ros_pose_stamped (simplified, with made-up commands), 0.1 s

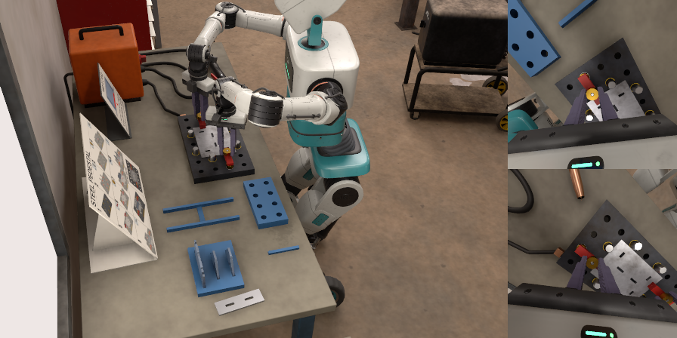R 453 -52 68, 0 0 -100, -68 73 0, 27. L 363 159 66, -1 1 -100, 97 -25 -1, 27. Base. Camera 401 1652 1308, -6 -75 -66, -100 7 2
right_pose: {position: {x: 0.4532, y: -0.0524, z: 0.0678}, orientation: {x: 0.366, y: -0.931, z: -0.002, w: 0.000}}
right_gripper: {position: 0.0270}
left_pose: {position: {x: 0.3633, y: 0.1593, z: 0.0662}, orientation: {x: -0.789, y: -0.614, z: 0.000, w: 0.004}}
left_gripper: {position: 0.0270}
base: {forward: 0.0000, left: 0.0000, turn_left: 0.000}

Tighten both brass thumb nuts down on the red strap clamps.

right_pose: {position: {x: 0.4532, y: -0.0525, z: 0.0678}, orientation: {x: 0.142, y: -0.990, z: -0.002, w: 0.000}}
right_gripper: {position: 0.0158}
left_pose: {position: {x: 0.3633, y: 0.1592, z: 0.0663}, orientation: {x: -0.909, y: -0.417, z: 0.000, w: 0.004}}
left_gripper: {position: 0.0159}
